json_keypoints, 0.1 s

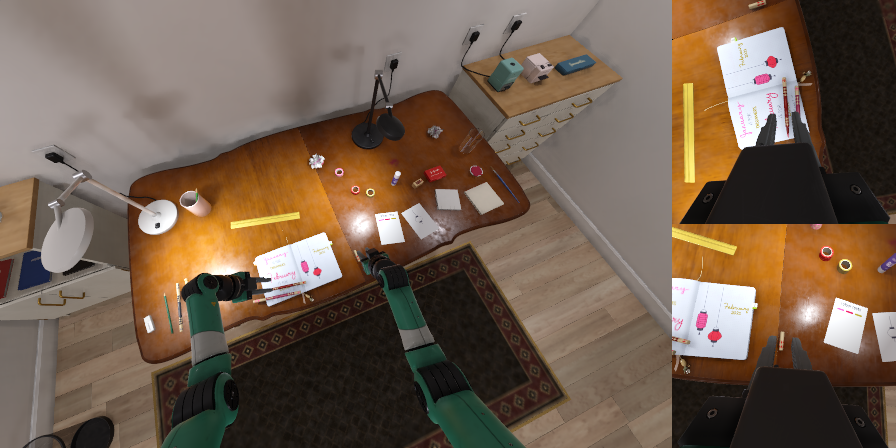R 440 -130 159, 52 13 -85, 25 -97 0, 22. L 364 211 172, 9 -40 -91, -99 -10 -5, 22. Base. Camera 255 -7 950, 36 -4 -93, -12 -99 0
{"right": {"points": [378.2, -145.9, 260.7, 434.9, -109.7, 159.1, 445.4, -150.3, 159.1]}, "left": {"points": [354.0, 258.5, 281.8, 343.4, 208.8, 171.1, 385.1, 213.0, 173.2]}, "base": [0.0, 0.0, 0.000]}

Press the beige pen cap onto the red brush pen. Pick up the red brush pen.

{"right": {"points": [378.3, -145.8, 235.7, 434.9, -109.7, 134.1, 445.4, -150.3, 134.1]}, "left": {"points": [353.9, 258.4, 256.2, 343.4, 208.8, 145.4, 385.1, 213.0, 147.5]}, "base": [-0.1, -0.1, 0.000]}
